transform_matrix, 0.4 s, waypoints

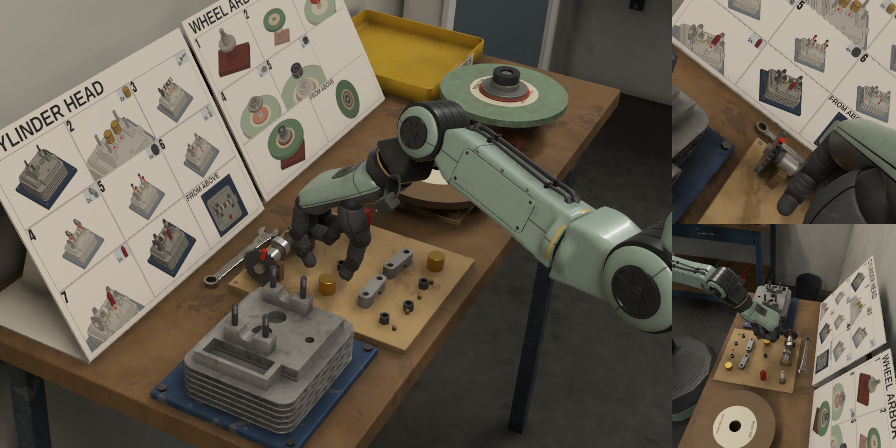R 708 27 47, 0 0 -100, 95 32 0, 20, tips 19 29 149, 20 84 150, 8 52 90, -13 48 80. Camera -163 904 918, 59 -60 -55, -69 -72 5
matrix: -0.319 0.948 -0.001 0.708 0.948 0.319 -0.004 0.027 -0.004 -0.002 -1.000 0.047; gripper: 0.020; thumb: 0.019 0.029 0.149; index: 0.020 0.084 0.150; middle: 0.008 0.052 0.090; ring: -0.013 0.048 0.080

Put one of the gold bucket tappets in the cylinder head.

matrix: -0.312 0.950 0.001 0.707 0.950 0.312 0.004 0.029 0.004 0.003 -1.000 0.025; gripper: 0.021; thumb: 0.019 0.028 0.149
